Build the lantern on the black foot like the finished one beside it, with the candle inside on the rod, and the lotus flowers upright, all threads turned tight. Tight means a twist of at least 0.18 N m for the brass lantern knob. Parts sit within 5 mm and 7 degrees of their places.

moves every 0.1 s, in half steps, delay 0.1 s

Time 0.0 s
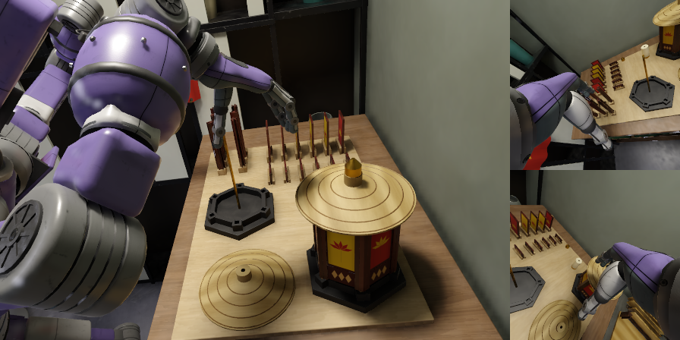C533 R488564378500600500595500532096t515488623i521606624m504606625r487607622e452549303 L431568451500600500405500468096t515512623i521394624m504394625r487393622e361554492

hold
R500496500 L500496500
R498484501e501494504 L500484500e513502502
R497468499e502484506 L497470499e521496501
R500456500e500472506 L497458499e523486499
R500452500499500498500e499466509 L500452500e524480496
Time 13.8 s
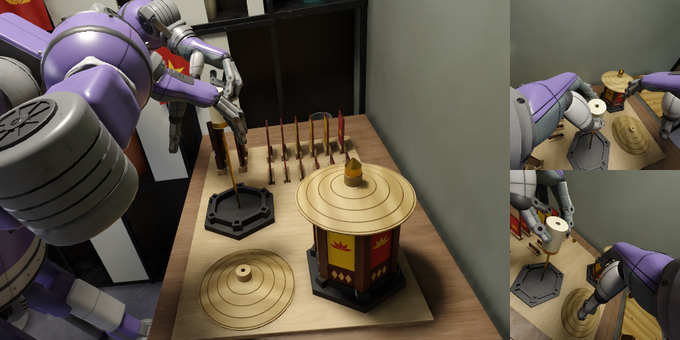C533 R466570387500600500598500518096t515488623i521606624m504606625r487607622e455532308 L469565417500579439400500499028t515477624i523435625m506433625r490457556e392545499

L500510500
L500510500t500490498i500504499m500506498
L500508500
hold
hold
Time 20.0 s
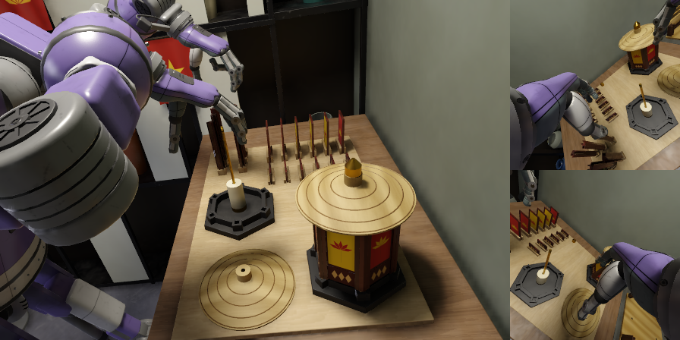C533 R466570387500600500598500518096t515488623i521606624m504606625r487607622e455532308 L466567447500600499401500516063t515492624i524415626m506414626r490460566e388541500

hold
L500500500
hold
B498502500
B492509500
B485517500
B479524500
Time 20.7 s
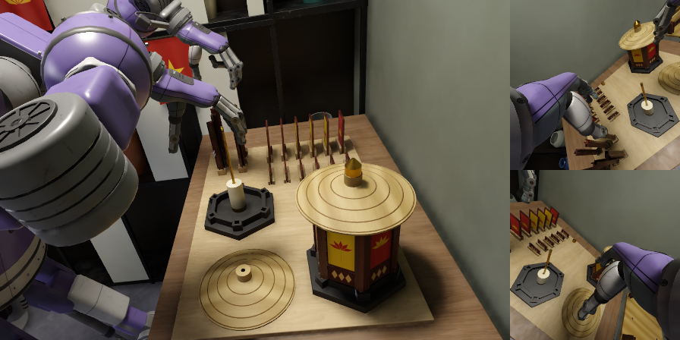C533 R466571388500600500598500518096t515488623i521606624m504606625r487607622e454532310 L465566448499600500401499516063t515492624i524415626m506414626r490460566e388541501

B476528501
B477527501
R500500500 B481522500
B488514500
L503500495502500499500
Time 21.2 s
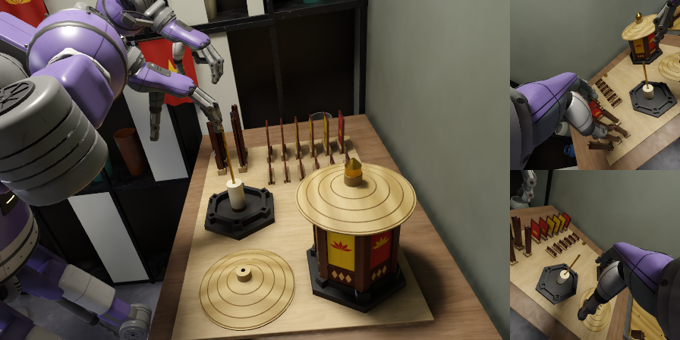C533 R453570402500600500598500518096t515488623i521606624m504606625r487607622e443532323 L453566462500600499401500516063t515492624i524415626m506414626r490460566e376541514

hold
hold
hold
L499500503
hold
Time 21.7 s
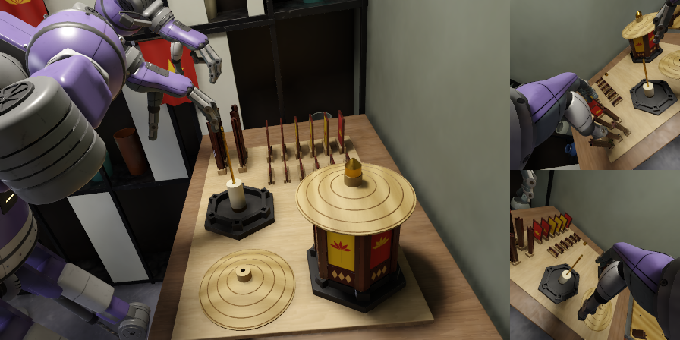C533 R453570403500600500598500518096t515488623i521606624m504606625r487607622e442532324 L452566463500600500401500516063t515492624i524415626m506414626r490460566e375541515

hold
hold
hold
hold
Lt500501500i499498500m500502499
Lt500506501i497492501m499517493
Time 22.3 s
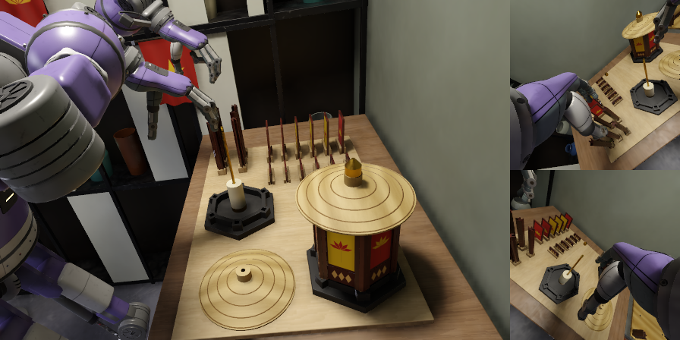C533 R453570403500600500598500518096t515488623i521606624m504606625r487607622e441532324 L452566463500600500401500516063t515492624i524414626m506415626r490460566e375541515

Lt500513500i494485500m498531478
Lt500517499i493483498m499535461
Lt500514498i494489497m501525461
Li497495498
hold
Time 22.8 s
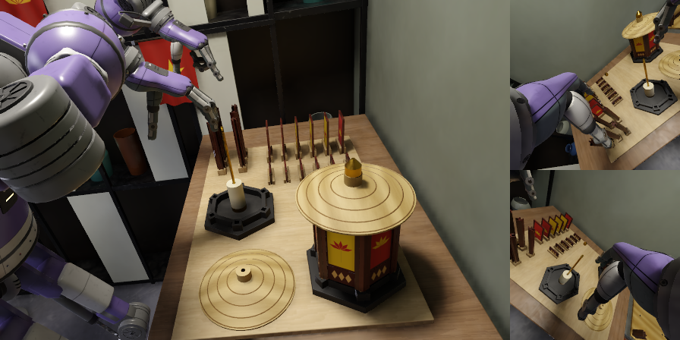C533 R453570403500600500598500518096t515488623i521606624m504606625r487607622e441532324 L452566463500600500401500516070t515511624i516396625m506455584r490460566e375541515

Lm500501494
Lt500499500i499501500m500500495
R503496495500502500500 Lt500494501i499507501
R505488488500506500500e495480491 Lt500489501i500512500
R512476473500514500500e489460480 Lt500485501i500509500
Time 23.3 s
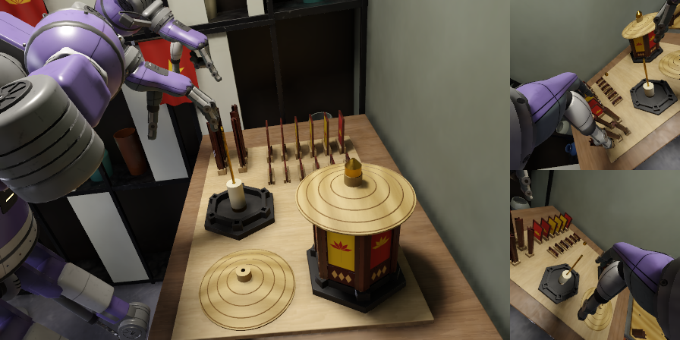C533 R453570402500600500598500517096t515488623i521606624m504606625r487607622e441532324 L452566463500600500401500516063t515508624i515404626m506456574r490460566e375541515

R520464458500522500500e484450470 Lt500487500
R527454441500528500500e476442457 Lt500488500i500506499
R530448431500534500500e471440457 Lt500487500i500510500
R533446426500536500500e465440457 Lt500487500i500510500
R534448428498536501500e462438460 Lt500489500i500511500
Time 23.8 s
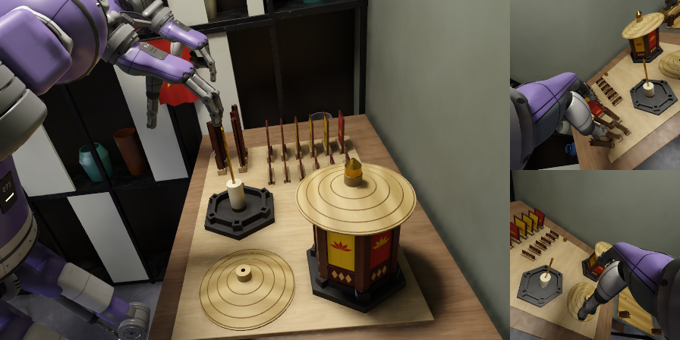C533 R459559389500600500600500494096t515488623i521606624m504606625r487607622e436519316 L452566463500600500401500516036t515488624i515417626m506456574r490460566e375541515

R531450433498534501500e464446466 L501504504500502500500t500491500i500511500
R528456438500532500500e469458474 L501514510500508500500t500499500i500504500
R521472453500524500500e475470483 L502538525500516500500t500503500i500502500
R514480470498514501500e482476491 L505560541500526500500t500499500i500503500
R506490487498506501500e491486497 L506580551500532500500t500496499i500506499
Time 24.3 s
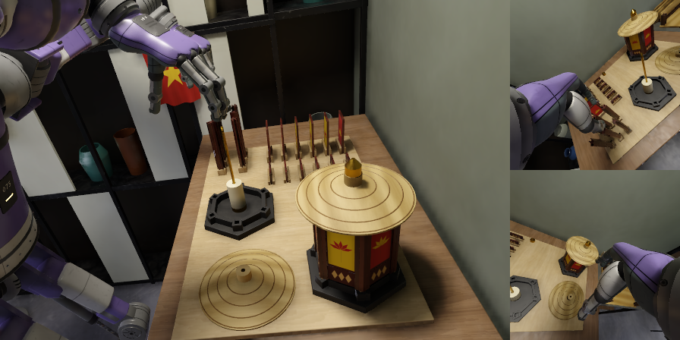C533 R466548373500600500594501467096t515488623i521606624m504606625r487607622e427506307 L453574468499600500404499527024t515481624i515427626m506456574r490460566e368535516

L507588554499536498500t500499500i500502500
L506582544499530498500t500499500i500502500
L505568534500522500500t500495500i500506499m500500499r500500499
L502544518500514500500t500498500i499500500m500500501r500499500
L500522506i500499500m500500501r500499500
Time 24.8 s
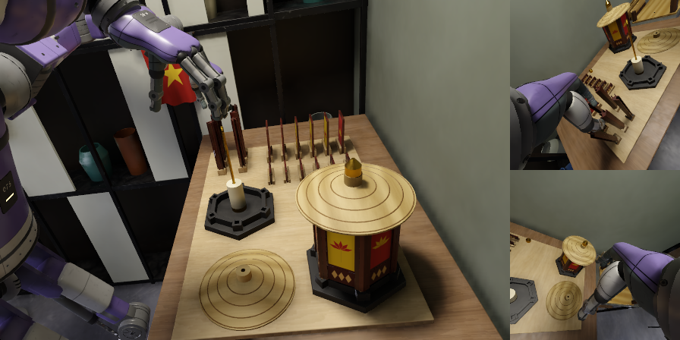C533 R466548372499600500594500466096t515488623i521606624m504606625r487607622e426505307 L454592478499600500412500548017t515476624i515433625m506457574r490460566e365532516

L500506500m500500501r500500501
hold
hold
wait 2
L500522500t500496500i499504500
L500540500502502499500t500495500i499505500
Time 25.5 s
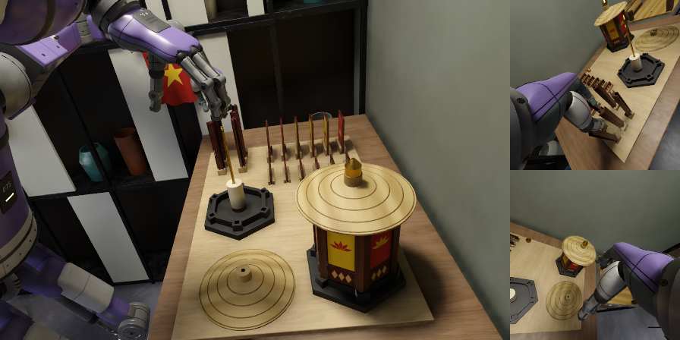C533 R466548373499600500594500466096t515488623i521606624m504606625r487607622e426505307 L454593478500600500413500549018t515477624i515430626m506457575r490460567e365533516

L500534500i500505500
L500512500500502500500t500496500i501506500
Lt500496500i501506500
Lt500496500i500506500
Lt500496500i500506500
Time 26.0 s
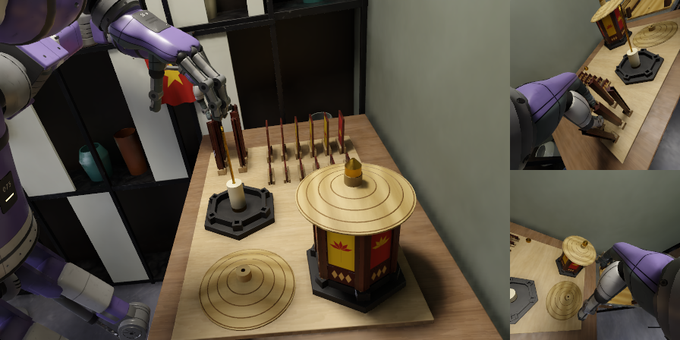C533 R466548373499600500594500466096t515488623i521606624m504606625r487607622e426505307 L454599478500600500414500551008t515470624i516438626m506457575r490460567e366534516

Lt500496500i500506500
Lt500496500i501506500
Lt500499500i501504500
Lt500494498i501508497m500500499r500500498
L500498500t501487495i502514494m500500497r500500497
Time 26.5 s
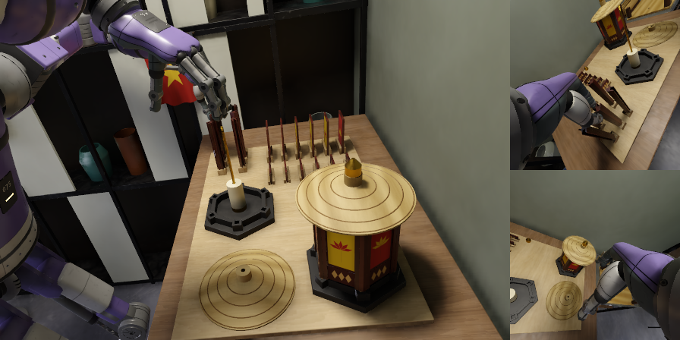C533 R466548372499600500594500466096t515488623i521606624m504606625r487607622e426505307 L454599478500600500414500551002t515467625i516443627m506457575r490460567e366534516

L500494500t502482493i503517492
L500484500i503515493m500500497r500500497
L500468500t502482494i503516493m500500497r500500497
L502448499m500500497
L502428499m500500497r500500497
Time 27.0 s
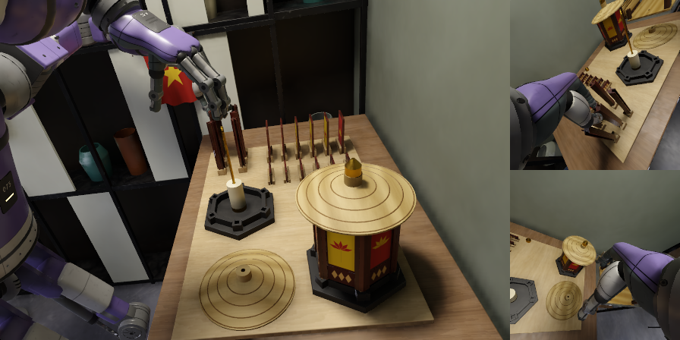C533 R466548373499600500594500466096t515488623i521606624m504606625r487607622e426505307 L454595478500600500414500550000t515466624i517445625m506456571r490460562e366533516

L499412498
L496402495m500500497r500499497
L489408487500504500500
L475432468498508501500
L460452448498512501500t503483495m500500497r500499498
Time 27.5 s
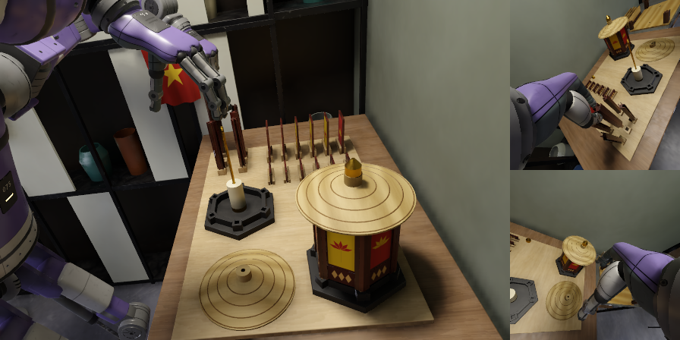C533 R466548372499600500594500466096t515488623i521606624m504606625r487607622e426505307 L453573477500600500414500551000t515466624i516445625m506456567r490459558e364531516

L447476429498518501500e482488497
L439492417498522501500e483494499
L448504416498522501500t503483494m500499498r500499499
L464510415497520499500
L494528418496520501500
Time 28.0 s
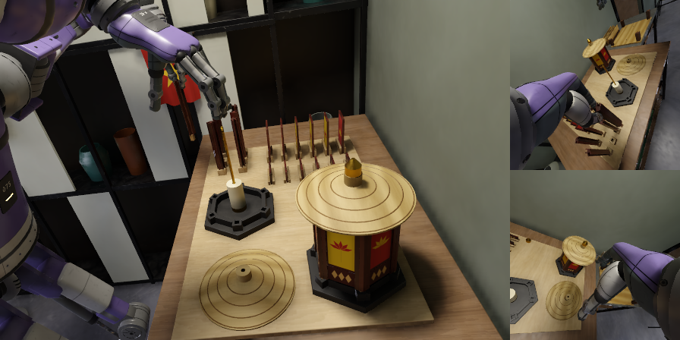C533 R466547372500600500594500466096t515488623i521606624m504606625r487607622e426505307 L439567456500600499424501565000t515466624i516445625m506456563r490457556e363530515

L523540421498522501500
R502500499 L547552424498522501500
L557554429497522499500
L555554430497520499500
L549552436498518501500
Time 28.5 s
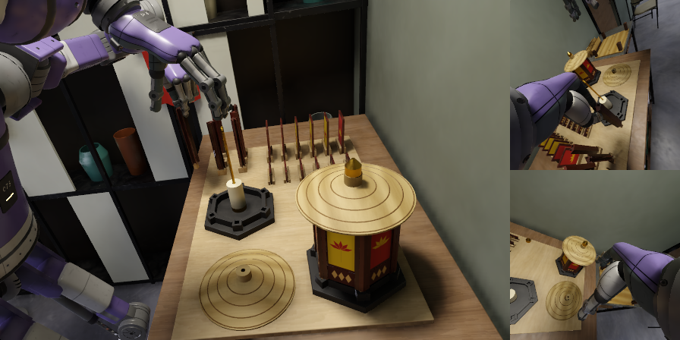C533 R466548372500600500594500466096t515488623i521606624m504606625r487607622e426505307 L448579436500600497439502579001t515465624i516445625m506455563r490457556e391557510

L537546452498514501500
L526538470499510498500
L512524486
L503510495
hold
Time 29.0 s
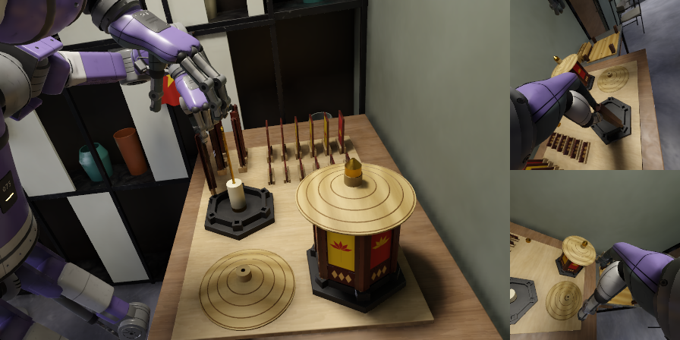C533 R466548372499600500594500466096t515488623i521606624m504606625r487607622e426505307 L455589427500600497446503584001t515465624i516445625m506455563r490457556e399565504

hold
hold
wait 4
L501502502
L499502504
L499502504
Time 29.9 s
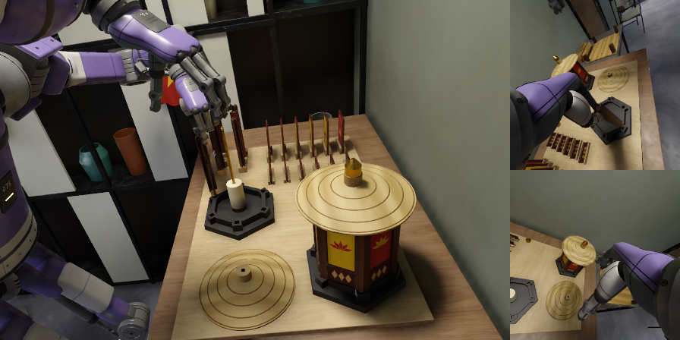C533 R466548372499600500594500466096t515488623i521606624m504606625r487607622e426505307 L455589427500600497446503584001t515465624i516445625m506455563r490457556e399565504

L499502504
L499506504
L501508502
L500510500
L500510500
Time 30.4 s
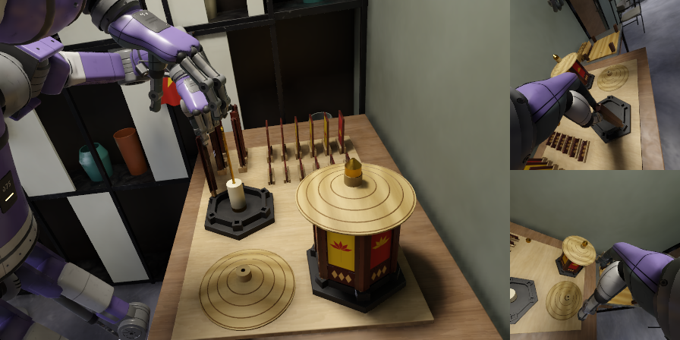C533 R466548372499600500594500466096t515488623i521606624m504606625r487607622e426505307 L455590428500600497446503584001t515465624i516445625m506455563r490457556e398565505

L500510500
L500510500
L500510500
L500510500
L500512500t504483494i503516494
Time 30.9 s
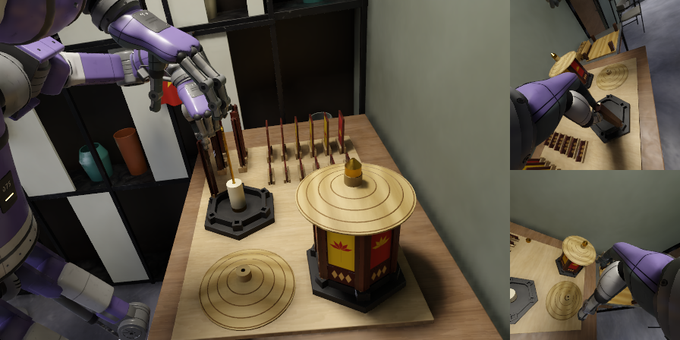C533 R466548372499600500594500466096t515488623i521606624m504606625r487607622e426505307 L455593428500600496446503584001t515465624i516445625m506455563r490457556e397565505

L500512500
L500508500
hold
Li501518493
hold
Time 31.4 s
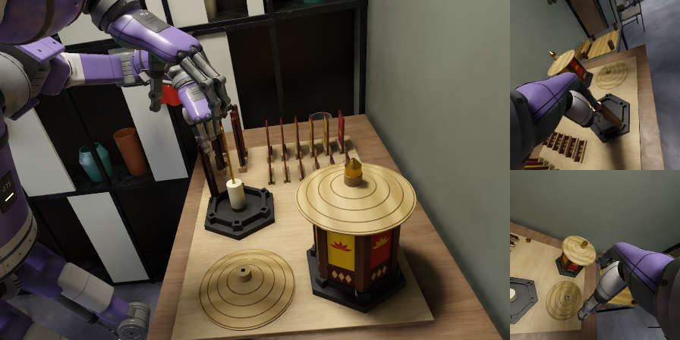C533 R466548372499600500594500466096t515488623i521606624m504606625r487607622e426505307 L455595428500600496446503584000t517465624i518444626m506455562r490457556e396566505

hold
hold
Rt500505501i500495501m500494500r500495500 Lt501491498i501509497
Rt500511501i500489501m500489500r500489500 Lt501500500i501500500
Rt500511501i500488501m500488500r500488500 Lt500501500i500499500
Rt500513500i500488500m500488500r500488500 Lt500501500i500498500
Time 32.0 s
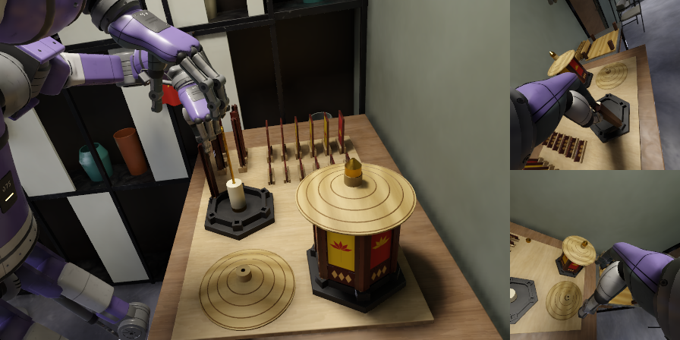C533 R466548372499600500594500466093t515493624i521600625m504601625r488602622e426505307 L455595428500600496446503584001t516466624i516444626m506455562r490457556e396566505

Rt500512500i500489500m500488500r500488500 Lt501502500i500498500
Rt500512500i500489500m500488500r500488500 Lt501502500i500497500
Rt500513500i500489500m500488500r500488500 Lt500508500i499490499m500501504r500501504
Rt500512500i500488500m500488500r500488500 Lt499510500i499488499r500502506
Rt500510500i500490500m500490500r500493500 Lt499507500m500501508r500502508
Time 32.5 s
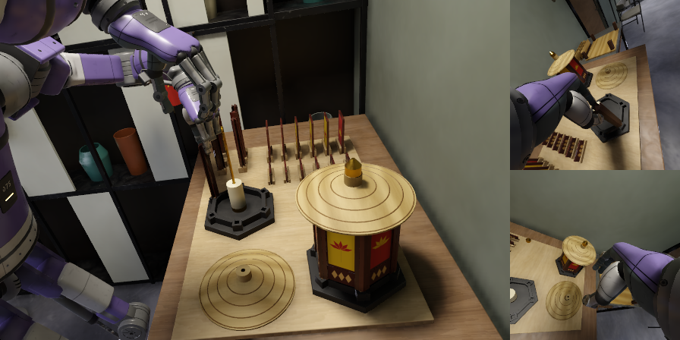C533 R466548372499600500594500466055t515512624i521582626m504582625r488582622e426505307 L455595428500600496446503584007t516470624i516439626m506455563r490457556e396566505

Rt500508499i500494499m500497499r500494500
Rt500498500i500498500m500498500r500498500 Lm500500506r500501504
Rt500499500i500499500r500497500 Lm500500502
Rt501514497i500491498m500494499 Lm500500502
Rt500501500i500499500m500498500r500499500 Lm500500502r500500501
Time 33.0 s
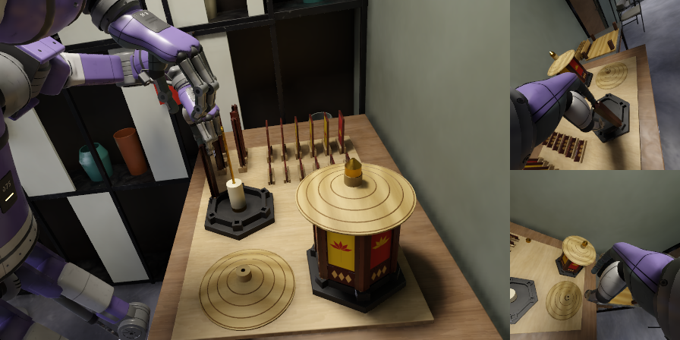C533 R466548372499600500594500466038t515520624i521572625m504573625r488573622e426505307 L455595428500600496446503584019t515477624i515429625m506457572r490460565e396566505

Rt500507499i500496500m500497500
Rt499494501i500505501m500502500
Rm500501500
hold
L501494502
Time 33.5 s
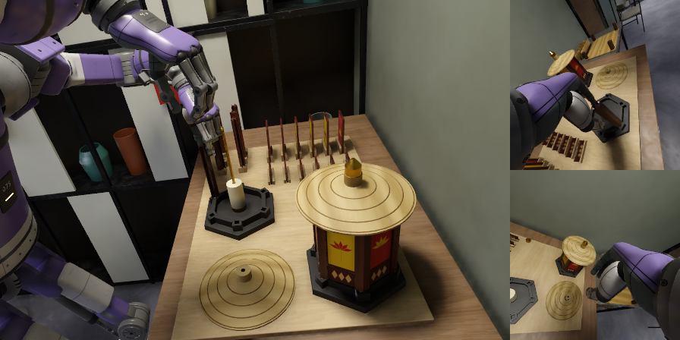C533 R466548372499600500594500466032t515524624i521570625m504571625r488572622e426505307 L455595428500600496446503584019t515477624i515429625m506457574r490460566e396566505

L501486504
L512476511500496500500
L527470525500490500500
L544474545503480501500
L561486564503472501500
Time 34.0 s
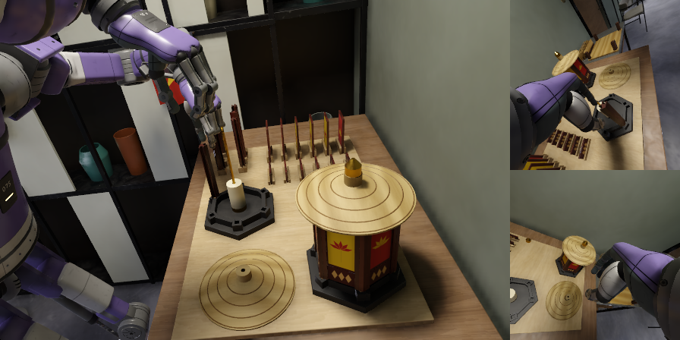C533 R466548372499600500594500466034t515522624i521572625m504571625r488572622e426505307 L458591430500600496444503583019t515477624i515429625m506457574r490460566e397565505

L562498581503468501500
L547504594502466499500
L526506599504466499500
L506506603504466499500
L495510588503472501500
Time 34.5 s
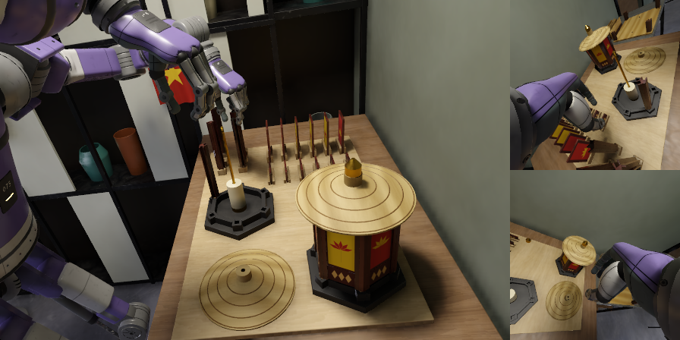C533 R466548372499600500594500466034t515522624i521572625m504571625r488572622e426505307 L470590452500600499423501563019t515477624i515429625m506457574r490460566e393560508

L492514566503480501500
L496516539502488499500
L499512517500494500500
L501508502
hold
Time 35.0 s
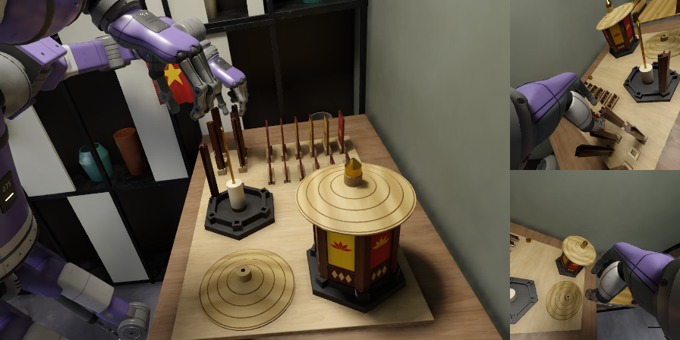C533 R466548372499600500594500466034t515522624i521572625m504571625r488572622e426505307 L469593467500600500413500550019t515477624i515429625m506457574r490460566e383554513

hold
hold
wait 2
L500520500t500495500i500504500
L497538499501500497500e494498502
L497532499t500495500
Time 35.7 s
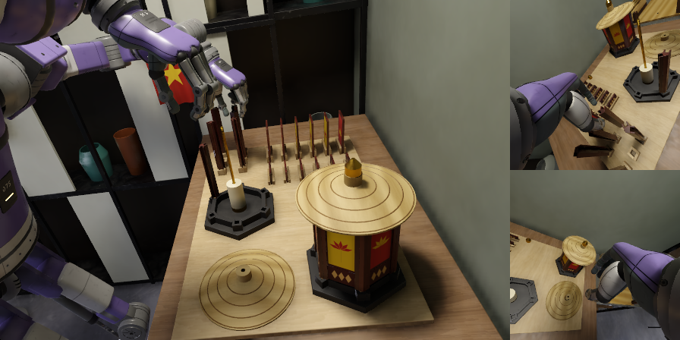C533 R466548372499600500594500466034t515522624i521572625m504571625r488572622e426505307 L470594467500600500413500550018t515476624i516430625m506457574r490460566e383555512

L500512500t500496500i500504500
Lt499496500i499504500
Lt500496500i500504500
Lt500496500i500505500
Lt500496500i501505500
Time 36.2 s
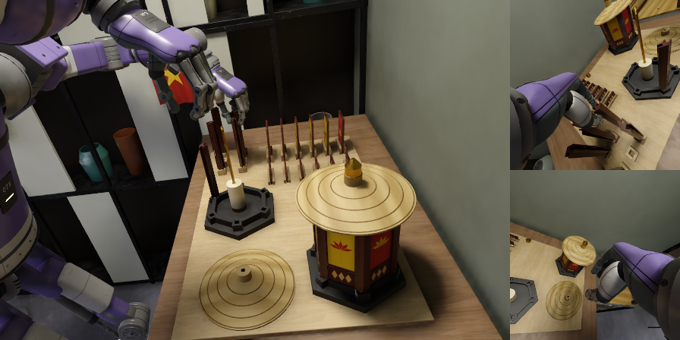C533 R466548372499600500594500466034t515522624i521572625m504571625r488572622e426505307 L469599467501600500413501550008t515469624i515436625m506457574r490460566e383555513

Lt499496500i500505500
Lt499496500i500505500
Lt500495500i500505500
L500498500t501496499i501504499
L500494500t502490496i502510496m500500498r500500498
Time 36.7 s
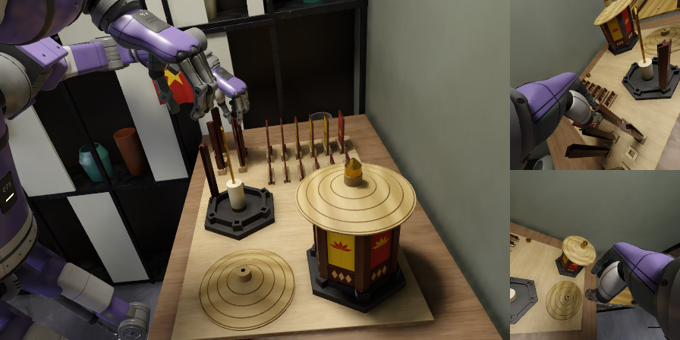C533 R466548372499600500594500466034t515522624i521572625m504571625r488572622e426505307 L469599467501600500413501550001t515464625i516441626m506457574r490460566e383555513

L500486500t502484493i503516493m500500497r500500497
L499470498500498500500t502483493
L500454494500496500500t502483494i503516494m500500497r500500497
L501442479500492500500m500500497r500500497
L503440457498486501500i502516494m500500497
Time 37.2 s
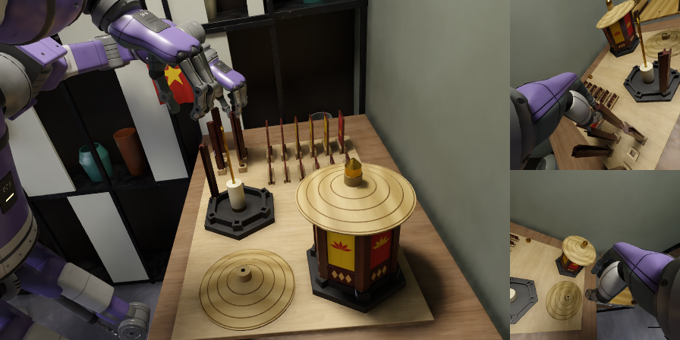C533 R466548372499600500594500466034t515522624i521572625m504571625r488572622e426505307 L469593466501600500412501548000t515463624i517443625m506456571r490460563e383554513

L506442435498482501500m500500497r500500497
L506446416500480500500
L505450406500478500500m500500497r500499497
L503454405500478500500
L492464404500478500500
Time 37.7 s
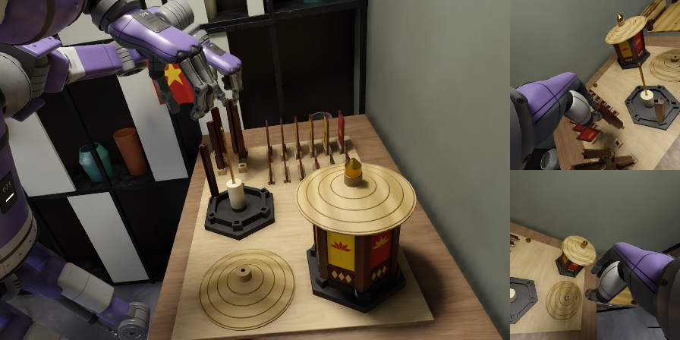C533 R466548372499600500594500466034t515522624i521572625m504571625r488572622e426505307 L470578449501600499406501534000t515463624i516442625m507456567r490460559e398558507

L479478408500480500500m500499497r500499498
L462494409498480501500e565504447
L450506411498478501500e558494452
L445516415498478501500r500499499e553480456
L448526422498478501500e551468456
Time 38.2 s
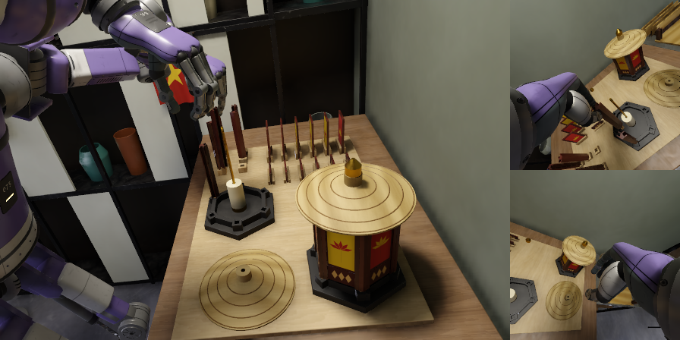C533 R466548372499600500594500466034t515522624i521572625m504571625r488572622e426505307 L463574424501600499401501515000t515463624i516442625m507455563r490458556e418560492

L459542440500480500500e541472464
L472554459500482500500e527484474
L484554478498486501500e511492488
L496548493498492501500e500496500
L500532500e496500506
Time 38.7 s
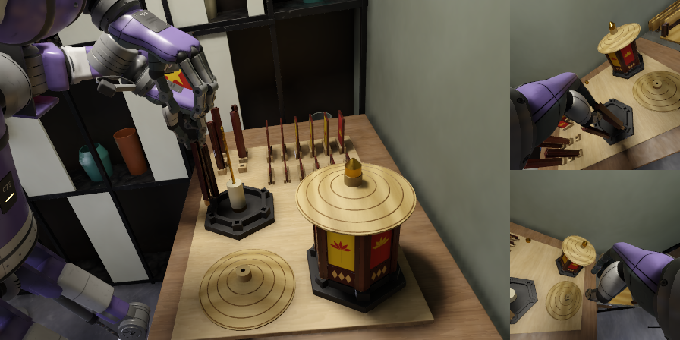C533 R466548372499600500594500466034t515522624i521572625m504571625r488572622e426505307 L454584410501600499400501498000t515463624i516442625m507455563r490457555e426555484

L500516500e497502503
hold
hold
hold
hold
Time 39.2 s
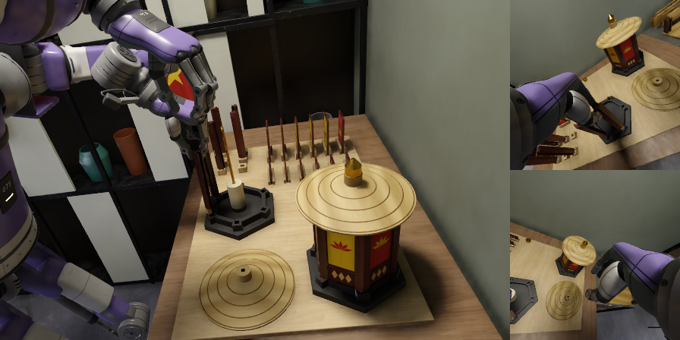C533 R466548372499600500594500466034t515522624i521572625m504571625r488572622e426505307 L454589410501600499400501497000t515463624i516442625m507455563r490457555e426555485

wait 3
L501500502500498500500
L503502501
L506502500
L506502500
L504504501
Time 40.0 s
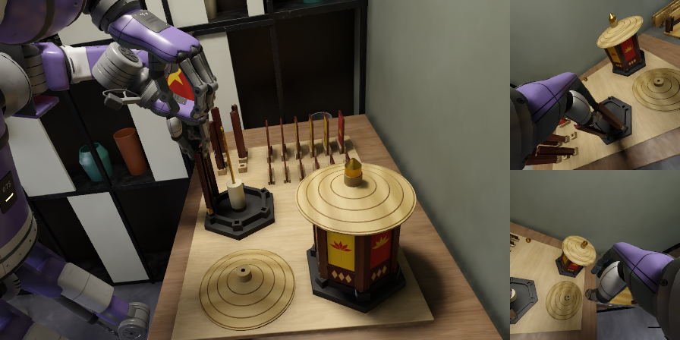C533 R466548372499600500594500466034t515522624i521572625m504571625r488572622e426505307 L454589411501600499400501496000t515463624i516442625m507455563r490457555e426555485

L502508499
L500510500
L500510500
L500510500
L500510500
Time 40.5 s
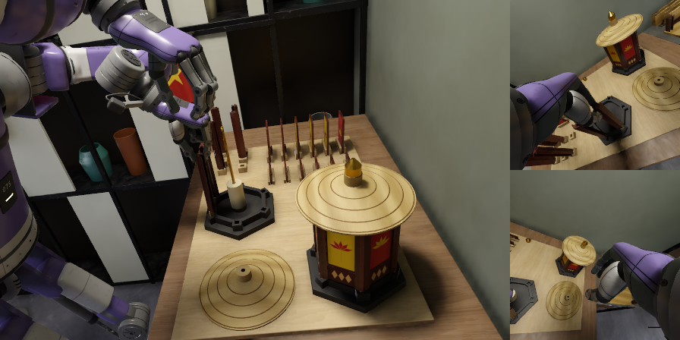C533 R466548372499600500594500466034t515522624i521572625m504571625r488572622e426505307 L455591410501600499400501496000t515463624i516442625m507455563r490457555e426556485

L500510500
L500510500
L500510500
L500510500
L500508500
